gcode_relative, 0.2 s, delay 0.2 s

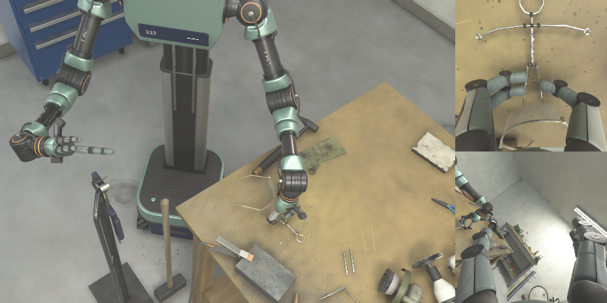R 581 -135 368, 10 93 34, 49 -35 80, 126, tips 0 -75 146, 12 74 147, -12 74 147. L 505 445 9, 0 0 -100, 70 -72 0, 16, tips 0 19 129, 12 -13 131, -12 -15 130. Camera 1301 254 1428, -59 -2 -81, -13 99 8

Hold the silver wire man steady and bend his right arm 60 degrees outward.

T1 G91 G1 X0.0 Y0.0 Z0.0 A0.0 B0.0 C0.0 S126.0
T2 G91 G1 X0.0 Y0.0 Z0.0 A0.0 B0.0 C0.0 S13.0
T2 M100 (thumb) 0.0 2.9 2.1
T2 M100 (index) 0.0 -3.6 2.1
T2 M100 (middle) 0.0 -1.3 0.0
